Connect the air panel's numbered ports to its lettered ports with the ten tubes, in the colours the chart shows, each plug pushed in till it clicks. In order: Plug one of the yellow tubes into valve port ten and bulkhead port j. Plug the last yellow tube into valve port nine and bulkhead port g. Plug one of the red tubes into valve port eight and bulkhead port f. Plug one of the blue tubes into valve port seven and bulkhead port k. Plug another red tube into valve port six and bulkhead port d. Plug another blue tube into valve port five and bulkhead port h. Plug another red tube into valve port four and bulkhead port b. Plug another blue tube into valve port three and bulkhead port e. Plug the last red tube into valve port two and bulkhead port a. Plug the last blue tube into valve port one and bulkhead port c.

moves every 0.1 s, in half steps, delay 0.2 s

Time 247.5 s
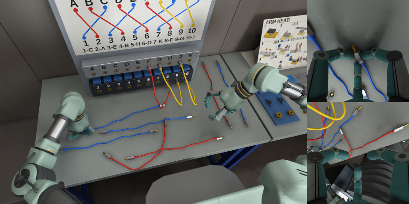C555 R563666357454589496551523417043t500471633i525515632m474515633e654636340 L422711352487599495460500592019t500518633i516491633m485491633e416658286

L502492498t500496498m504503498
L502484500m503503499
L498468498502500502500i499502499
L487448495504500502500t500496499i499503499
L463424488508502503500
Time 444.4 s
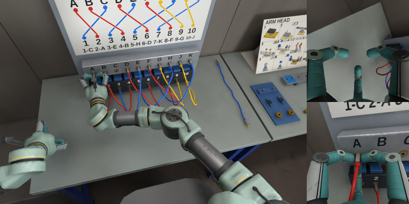C555 R439663399472506596579557520021t500480632i515509632m485509633e524645333 L408670328471574561482433572041t500529633i525486633m475486632e379636240

R531480451t500496500 L526494500493506495500
R546462437498500500500 L550492501487514487500
R561438426492496499500 L585488506475528474500
R573418419486492497500 L617486509466538463500
R578402414473486493500e574466539 L644482512459548454500
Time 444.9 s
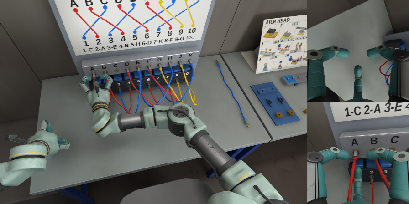C555 R445658389471508595579558520042t500471633i525514633m475514633e533646338 L415669328481580557483440578041t500529633i525486633m475486632e380636244

R580396410465484491500e563458532 L658482511457552450500
R584400412457484492500e553456525 L652482512459552452500
R587414417455486496500 L635486509466546455500
R588438433458494504500 L595490507477532466500
R584462450463502510500 L560494502486520479500
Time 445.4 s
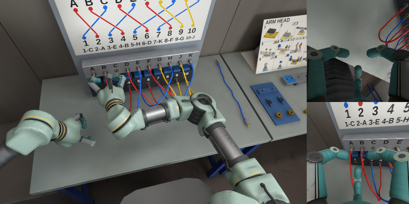C555 R461640372462530588580558515042t500471633i525514633m475514633e545640344 L445667330525591532498468595041t500529633i525486633m475486632e384634261

R585478460467508513500e552470515 L532494499493510489500
R589484463465512517500e574436519 L524496498495508492500
R605488464460516522500e600416517 L516496498
R623492462452520527500e624422512 L510498499498502498500
R645498460447528529500e641436503
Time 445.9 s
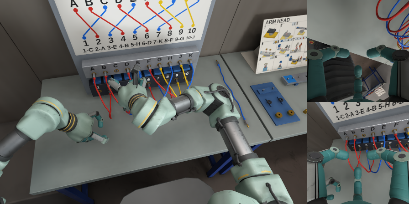C555 R479633361460549577575567496042t500471633i525514633m475514633e557633348 L457666331541589518507477597041t500529633i525486633m475486632e388636271

R657502461441534532500
R664514470439542530500
R663532482438548528500
R659552501438556524500e661528460
R654568517440560522500
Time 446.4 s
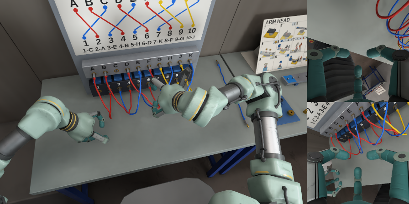C555 R512635354463569562552571452042t500471633i525514633m475514633e589617348 L458666331542589518508477597041t500529633i525486633m475486632e388636272

R652580530443566517500
R652584534445570515500
R652586534449574511500
R650584532453578509500
R648584532454580506500
